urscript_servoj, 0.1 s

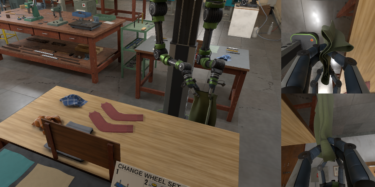R joints -50 8 91 -16 -47 -107, 437 255 957, 2 65 -76, -100 5 1, 0, tips 0 -9 146, 12 6 147, -12 7 148. L joints 23 -8 121 18 -76 155, 441 339 973, 0 -1 -100, 100 -7 0, 0, tips 0 3 143, 12 -11 146, -12 -10 148. Torso joints 735. Base. Camera 1917 335 1832, -80 -30 -53, -37 93 3
servoj([-0.8717, 0.1440, 1.5835, -0.2822, -0.8218, -1.8629]) # right
rq_move(255) # right
set_thumb([0.000, -0.009, 0.146]) # right
set_index([0.012, 0.006, 0.147]) # right
set_middle([-0.012, 0.007, 0.148]) # right
servoj([0.4027, -0.1432, 2.1074, 0.3086, -1.3346, 2.6985]) # left
rq_move(255) # left
set_thumb([0.000, 0.003, 0.143]) # left
set_index([0.012, -0.011, 0.146]) # left
set_middle([-0.012, -0.010, 0.148]) # left
set_torso([0.735])
set_base([0.000, 0.000, 0.0000])

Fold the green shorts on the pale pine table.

servoj([-0.8670, 0.1370, 1.5882, -0.2818, -0.8194, -1.8625]) # right
set_thumb([0.000, 0.022, 0.127]) # right
set_index([0.012, -0.018, 0.133]) # right
set_middle([-0.012, -0.020, 0.133]) # right
servoj([0.4072, -0.1408, 2.1067, 0.3063, -1.3350, 2.6944]) # left
set_thumb([0.000, -0.022, 0.127]) # left
set_index([0.012, 0.013, 0.134]) # left
set_middle([-0.012, 0.016, 0.134]) # left
set_torso([0.711])
set_base([0.000, 0.000, 0.0001])
